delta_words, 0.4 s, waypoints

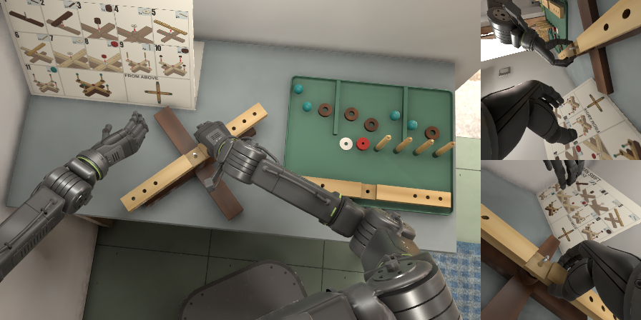R -78 1055 301, -9 99 5, -59 -9 80, 30, tips 12 17 104, 17 60 106, 3 60 105, -10 60 102, -23 56 91. L -250 955 318, -14 51 85, -99 -2 -15, 49, tips 13 -8 104, 18 -70 106, 3 -70 105, -10 -71 102, -23 -73 91. Base. Camera 1130, 0 97 25, 100 0 0

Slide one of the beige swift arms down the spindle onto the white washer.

R down 1 tipaway 1 tipleft 1 open 1t500499500i500501500m500501500r500501500l500501500 L right 0 close 1t500500500i500500500m500500500r500500500 B500500500
